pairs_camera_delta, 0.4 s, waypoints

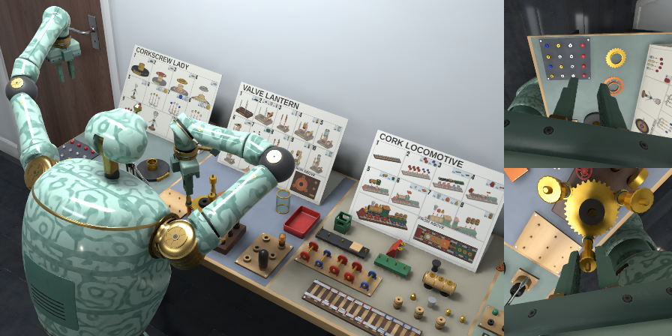R -189 58 1772, -2 80 61, 33 58 -75, 21. L -643 -318 2074, -3 80 60, 75 -38 54, 28. Base. Camera 1299, 2 -80 -60

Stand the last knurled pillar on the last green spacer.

R: position x=+0 y=+3 z=+0 rotation rx=-1.2 ry=+43.9 rz=+33.3 grip=-21 | L: position x=+0 y=+0 z=+0 | base forward=+0 left=+0 turn_left=+0.0
